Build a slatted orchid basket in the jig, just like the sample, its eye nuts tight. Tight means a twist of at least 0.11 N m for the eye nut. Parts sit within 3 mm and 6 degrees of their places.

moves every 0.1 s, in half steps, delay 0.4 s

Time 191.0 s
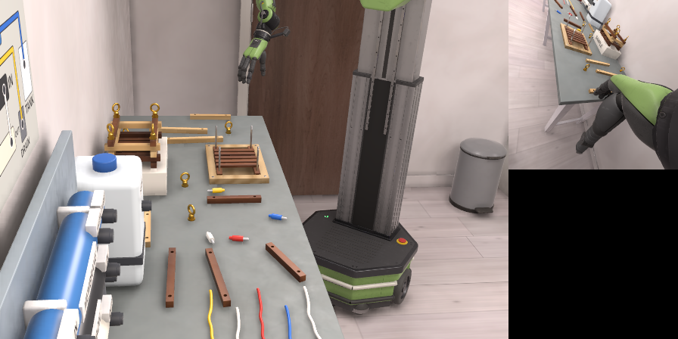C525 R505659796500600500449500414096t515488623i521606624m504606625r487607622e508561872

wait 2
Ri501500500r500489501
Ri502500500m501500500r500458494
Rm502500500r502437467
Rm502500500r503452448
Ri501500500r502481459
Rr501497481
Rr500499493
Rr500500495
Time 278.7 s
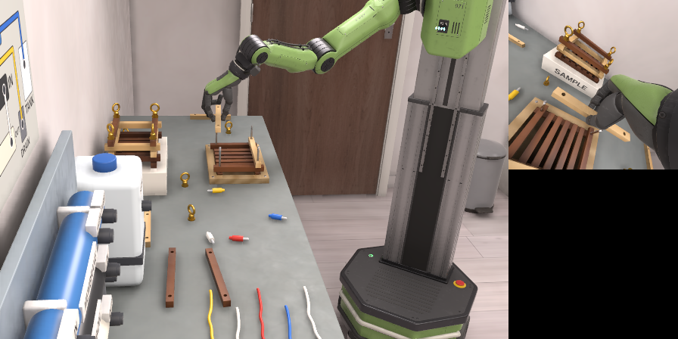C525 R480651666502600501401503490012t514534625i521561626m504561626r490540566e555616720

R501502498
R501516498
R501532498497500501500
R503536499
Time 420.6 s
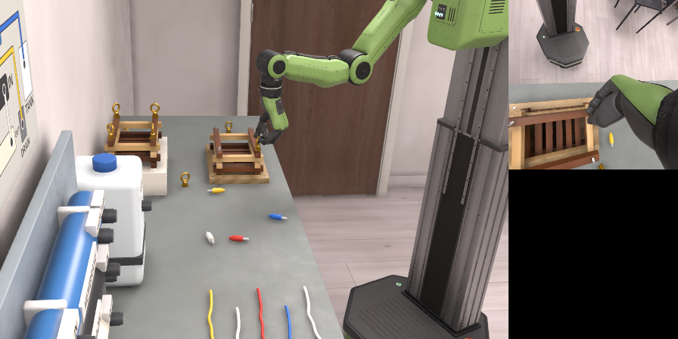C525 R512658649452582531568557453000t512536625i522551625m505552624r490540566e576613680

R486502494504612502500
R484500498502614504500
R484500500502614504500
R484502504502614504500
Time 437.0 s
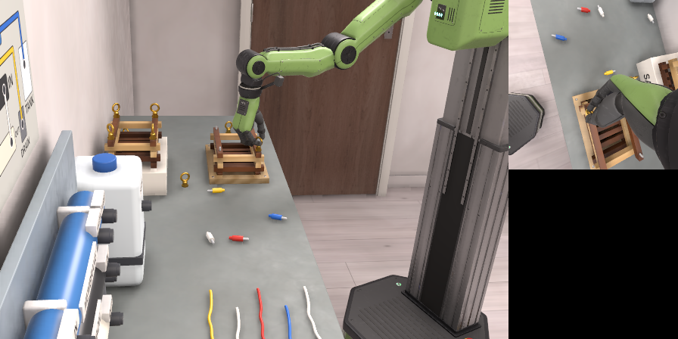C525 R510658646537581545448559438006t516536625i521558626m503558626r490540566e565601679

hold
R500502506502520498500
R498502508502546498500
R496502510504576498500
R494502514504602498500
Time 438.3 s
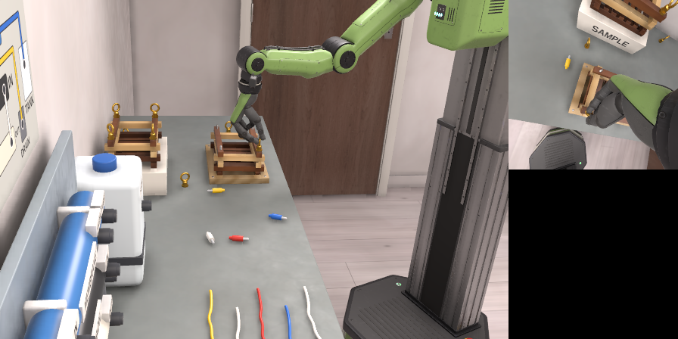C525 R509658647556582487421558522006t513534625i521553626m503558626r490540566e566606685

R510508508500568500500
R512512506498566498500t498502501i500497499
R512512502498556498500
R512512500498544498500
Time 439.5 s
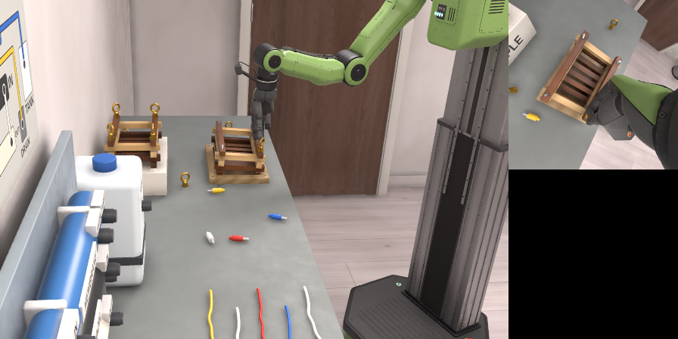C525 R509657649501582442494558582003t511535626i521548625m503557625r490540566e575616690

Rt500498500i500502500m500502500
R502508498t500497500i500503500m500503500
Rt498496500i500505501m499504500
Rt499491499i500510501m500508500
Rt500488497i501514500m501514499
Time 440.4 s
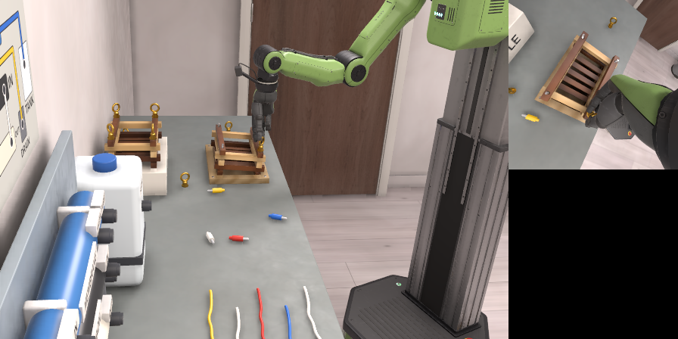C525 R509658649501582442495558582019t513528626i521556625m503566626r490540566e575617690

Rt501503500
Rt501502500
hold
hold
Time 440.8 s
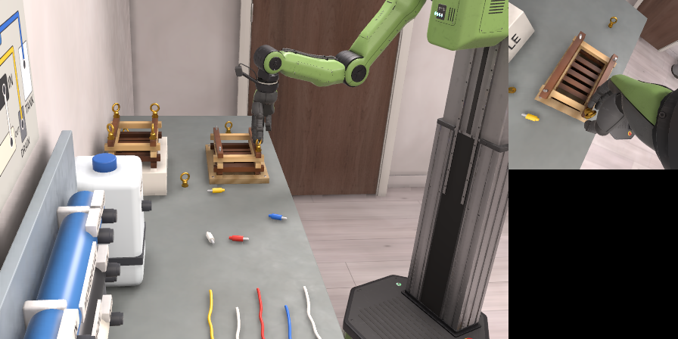C525 R509658649501582442495558582028t514525624i523566625m506571625r490540566e575617689

R500498502500496500500
R500496502502492500500
R498490506502488500500
R496484508502482500500
R492486506504462498500
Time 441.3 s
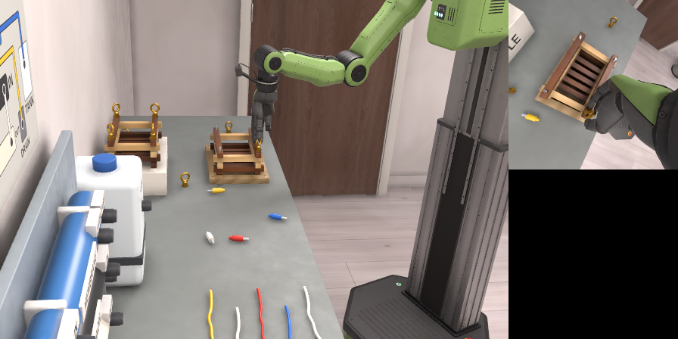C525 R509658649501582442495558582024t515527624i523566625m506566625r490540566e575617690

R490492498504440498500
R488498492502422496500
R488500490502414496500
R492504488500418496500
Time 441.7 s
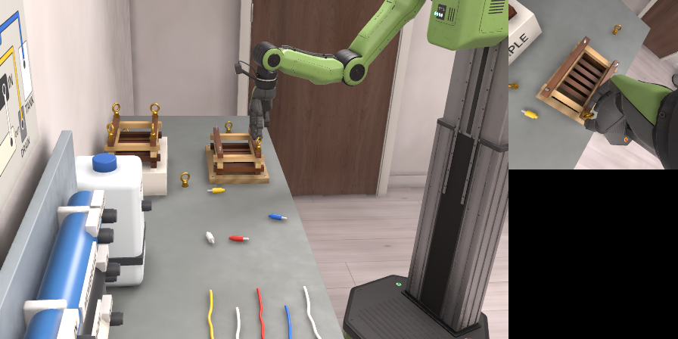C525 R509656651508583444485556581024t515527624i523566625m506566625r490540566e574616690

R498508486500428496500
R504512488500446498500
R506514490498466500500
R506510494498484500500
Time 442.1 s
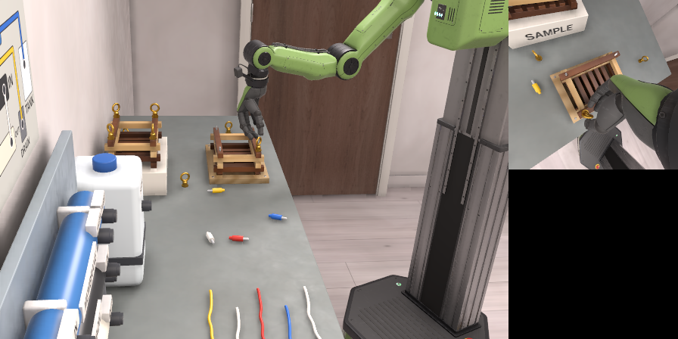C525 R508655650539583460445556562024t515527624i523566625m506566625r490540566e569611689

R504504498500494500500
hold
hold
Rt500504500i498494500m498495500
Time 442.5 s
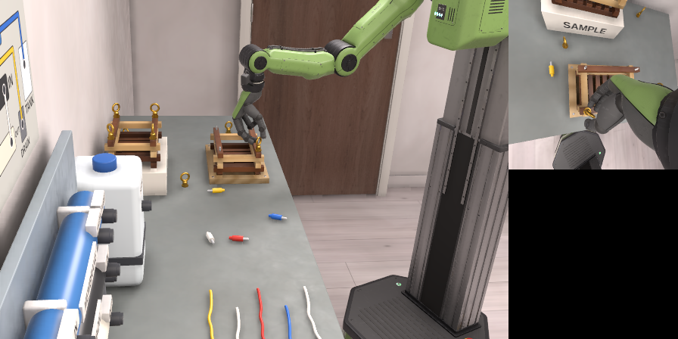C525 R509658648552582475428557539024t515527624i523566625m506566625r490540566e567608686

Rt501514500i498493500m498491500
Ri498493500m499491500
Ri499493500m500491499
Rt500509498m500492498
Rt501513496i500496499m500488495
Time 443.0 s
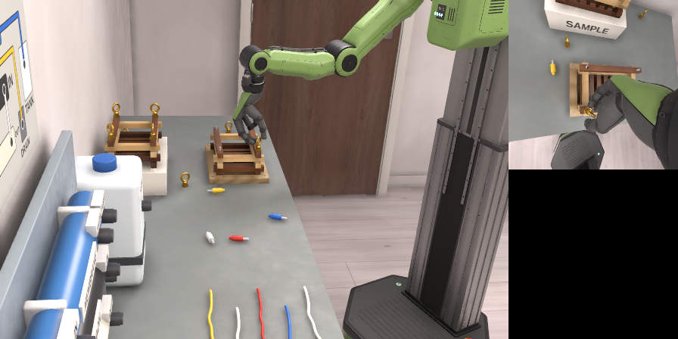C525 R509658648552582476428557538022t515528624i523565625m505565625r490540566e567608686

Rt501518494i500494499
Rt501522492i500493499
Rt501524490i499492498
Rt500526489i499491497
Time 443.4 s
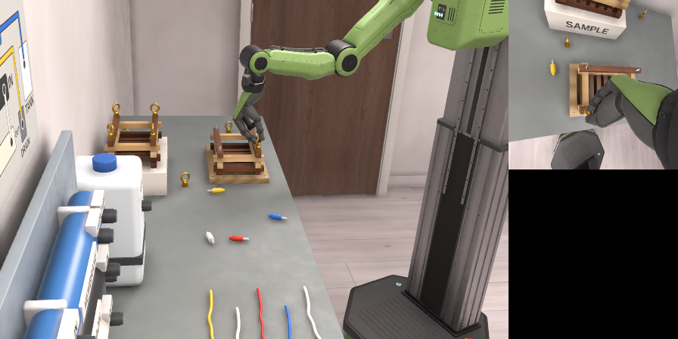C525 R509658648552582476427557538006t516536625i521557626m504558626r490540566e567608686

Rt500528488i499493497
hold
R502502498500502498500
R502502498500508498500
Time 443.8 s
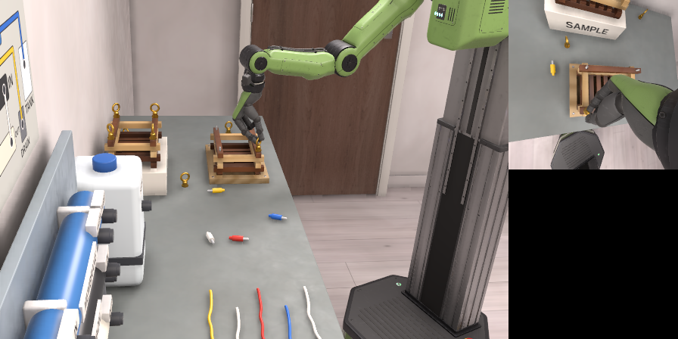C525 R509658648552582476427557538004t516537625i521555626m503557626r490540566e567608686

R502502500500518500500
R502502502500538502500
R504502504500556502500
R506502504498566502500t497507498i501501500
R506504504498568500500t499512496i501503501
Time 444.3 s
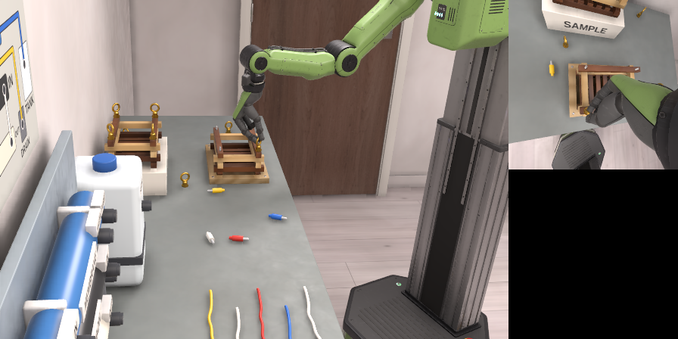C525 R509658648551582474429557541004t515537625i520555626m503557626r490540566e567609686

R508504502498568500500t501518493i502505501
R510502498498564500500t504526489i500502500
R510500496498554500500t507532486i500499500
R508502496498544500500t510536483
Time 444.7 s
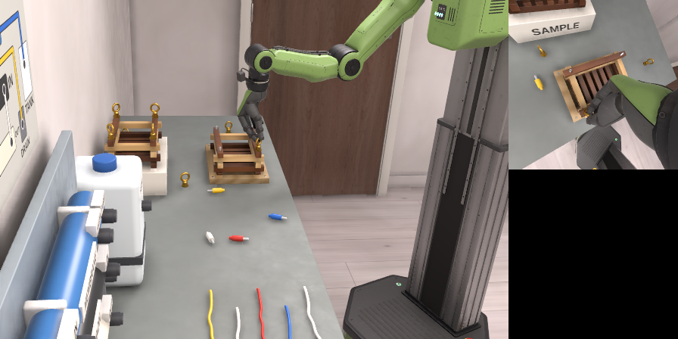C525 R509658649535583456449556565007t513534626i521553625m503558626r490540566e570612688

R504502496498536500500
R498504500498528500500t505498503i498495498
R496504500498516500500t506495504i498493497
R496502500t509496504
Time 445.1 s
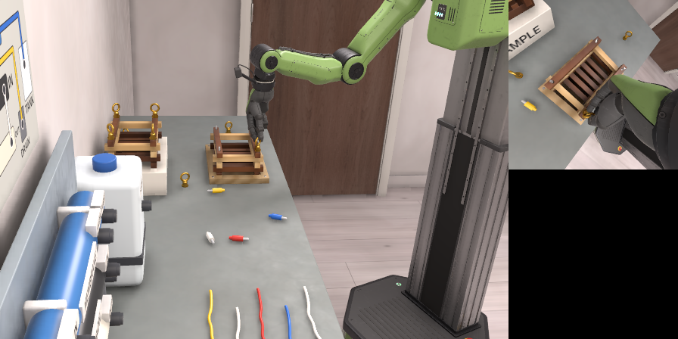C525 R510658650514582445479557580000t510542622i522556626m504554624r490540566e573615690

Rt510500502
Rt511506499m500499500
Rt507509498i499497499
Rt501503499i500498499
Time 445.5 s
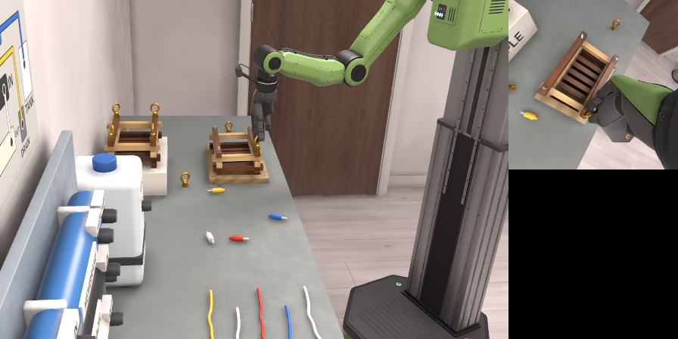C525 R510658650504582443492557582000t511537625i521555626m504549622r490540566e575617690

Rt498499500i500499500m500501500
Rt499497500i500501500m500503500
Rt500496500i499503500m499505500
Rt500495500i499504500m499506501
Rt502491499i501511500m499517503
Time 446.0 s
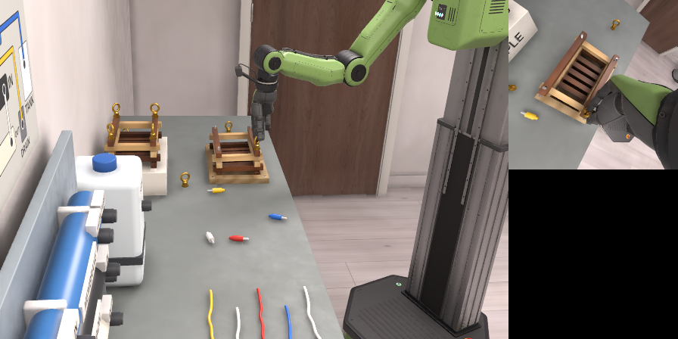C525 R509658649504582443491557582001t512535626i521556626m504547622r490540566e575617690

Rt503494499i502508500m502521504
Rt503497499i502504500m502523505
Rt502500499i502500500m503519504
Rt501501499m502502501
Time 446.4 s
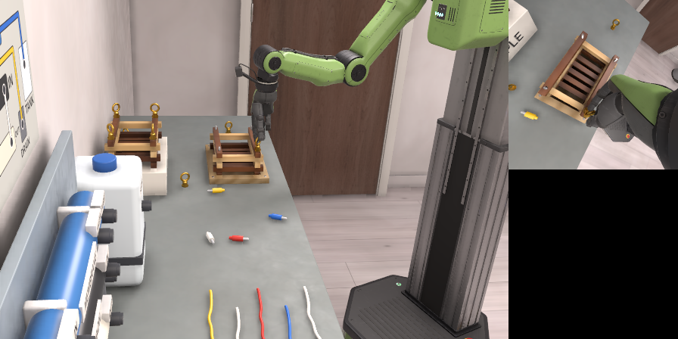C525 R510658649504582443492557582010t511530626i520560626m503551621r490540566e575616690

Rm501493500
Rm500491500
hold
Rm500498499
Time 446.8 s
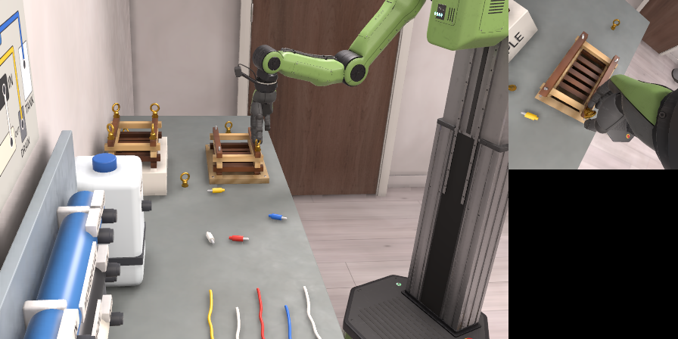C525 R509658649504582443492557582030t515526625i523566626m506576626r490540566e575616690

hold
hold
hold
R500500500500492500500
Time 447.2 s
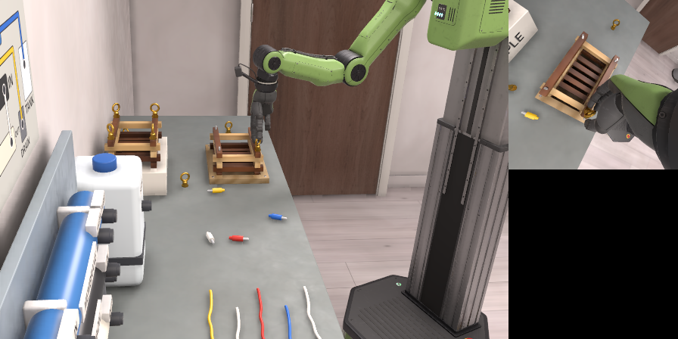C525 R509658649504582443492557582025t515527624i524566626m506567626r490540566e575616690

R498500498502470500500
R494500496502448498500
R492500494502440498500
R494500494502438498500
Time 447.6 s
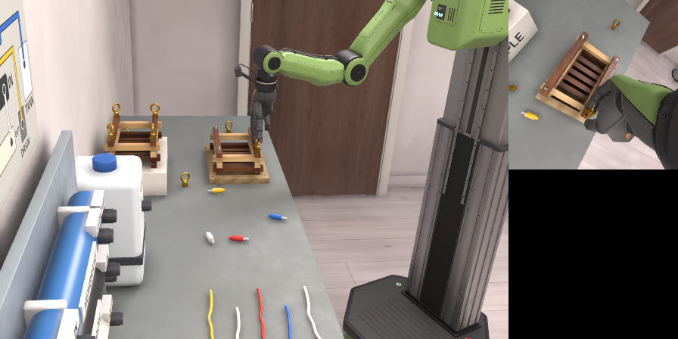C525 R509658649504582443491557582025t515527624i524566626m506567625r490540566e575616690

R496500494502436498500
R496500494502436498500
R496500494500438498500
R498500494500442498500
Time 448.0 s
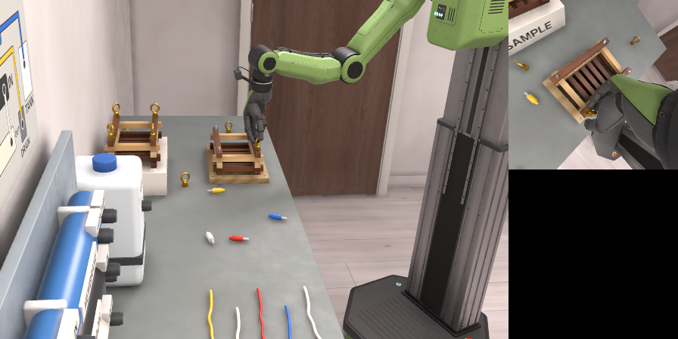C525 R509658649525583449463556574025t515527624i524566626m506567625r490540566e572614689

R500500496500458498500
R500500496500476498500
R500498498
R500498500500498500500
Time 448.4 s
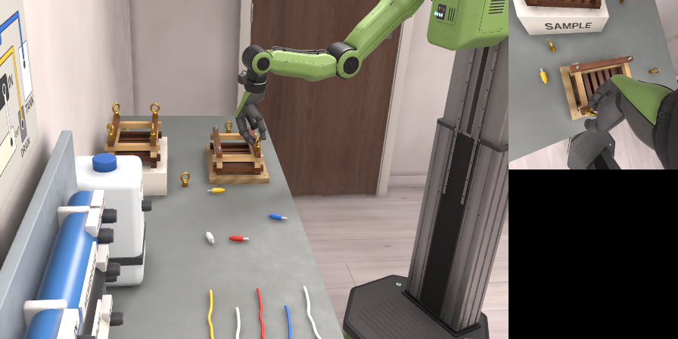C525 R509658648546582467435557550025t515527624i524566626m506567625r490540566e569610687

hold
hold
Rt501510500i498493500m497492501
Rt501514500
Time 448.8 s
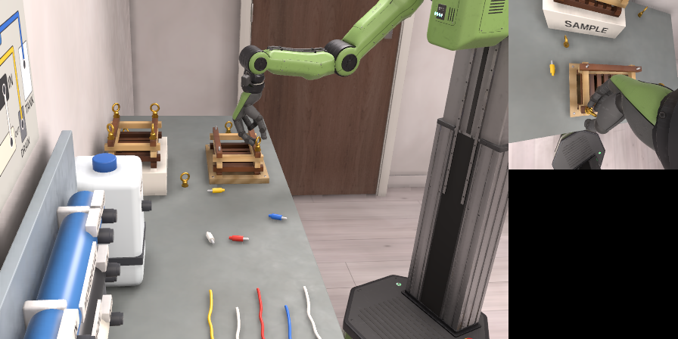C525 R509658648552582475428558539025t515527624i524566626m506567625r490540566e567608686

Ri498493500m499490499
Ri499493499m500489497
Rt500507498i499493499m501488495
Rt501512496i499493499m501487494
Rt501517494i499493499m501487494
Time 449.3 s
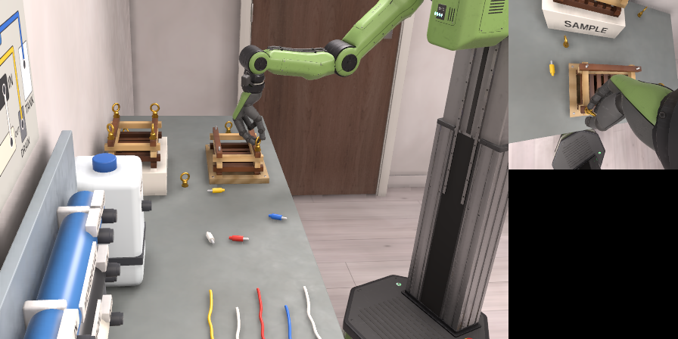C525 R509658648552582475428557540011t516535624i522561626m504561626r490540566e567608686

Rt501521492i500492498
Rt500523491
Rt500526490i501494498
hold
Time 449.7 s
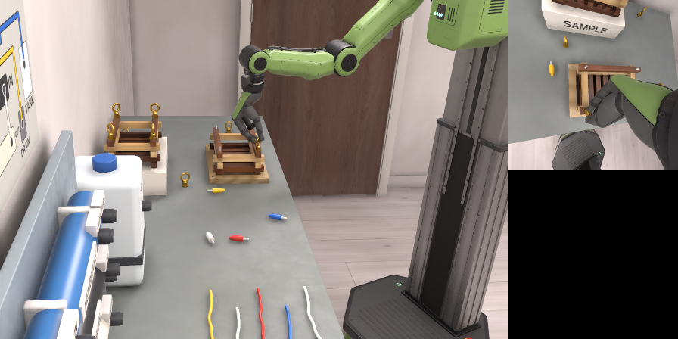C525 R509658648552582475428557540006t516536625i521555626m504557625r490540566e567608686

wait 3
R504502494
hold
hold
R504502494500508500500
R504502496500518500500
R506502498500538500500
R508502500500554500500t497510497i498503500
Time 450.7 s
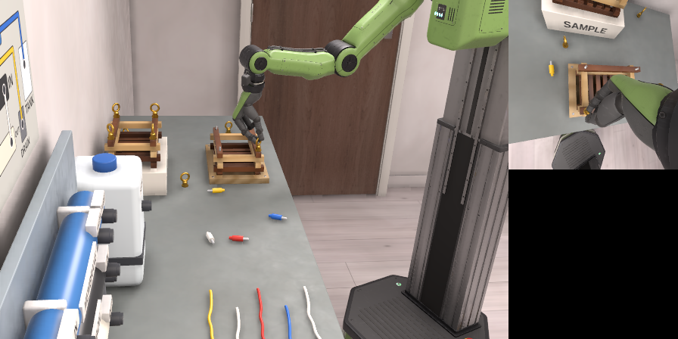C525 R509658648551582475428557540004t516536625i522555626m504557626r490540566e567608686

R508502500498564502500t498514494i497508500
R510502500498566502500t500520492i497508501m501489496
R512502498498564500500t502527488i500500499
R512502496498562500500t505534484i501495499
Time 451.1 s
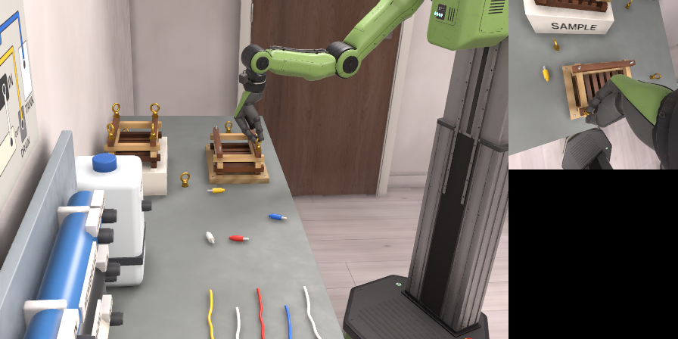C525 R509658649545582466436557553005t515535626i522553626m504558626r490540566e568610687

R512504496498554500500t507536483m500488495
R510508496498544500500
R500508492498534500500t505490506i501499500
R496508492498526500500t506482508i501497500
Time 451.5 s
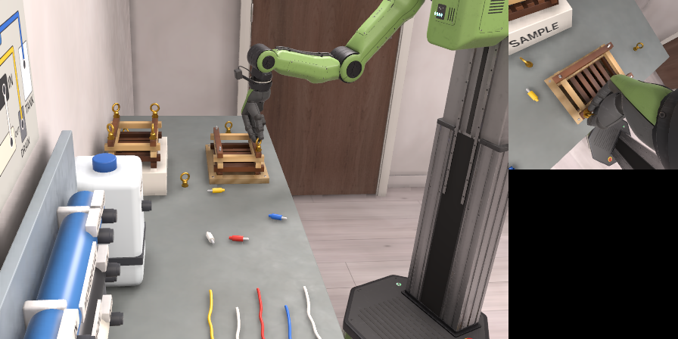C525 R509658649523583449465556575010t510534625i520558626m504560627r490540566e572614689

R496506492498516500500t509477508i501496500
Rt510474507i500498500
Rt510480504i499500500
Rt511492502i499502500
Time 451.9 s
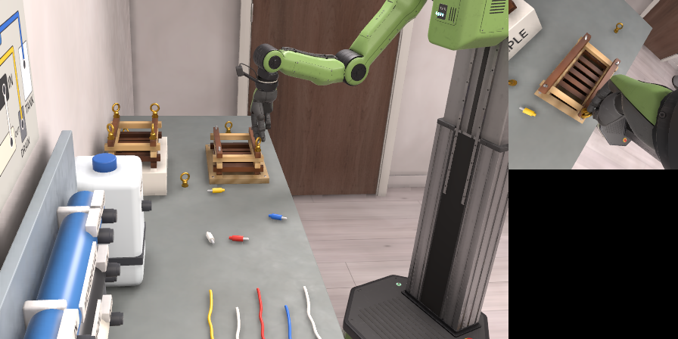C525 R510658650507582444488557581000t508550620i521555625m503556626r490540566e575616690

Rt512509498
Rt514522494
Rt515527491
Rt516530487
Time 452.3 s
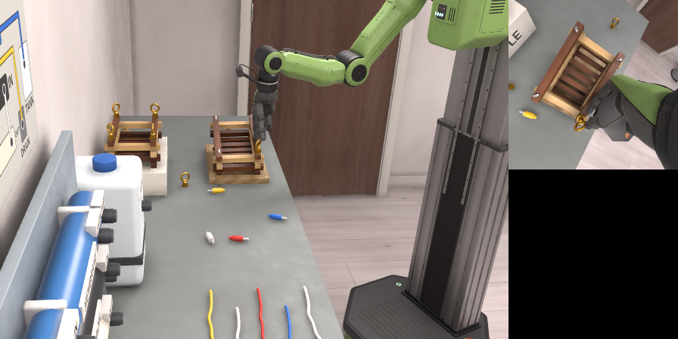C525 R510658649505582443492557582009t511526627i521553625m504547622r490540566e575617689

Rt503494501i503507500m501513504
Rt500477503i503512500m502517503
Rt500472504i503511499
Rt503475502i501506499
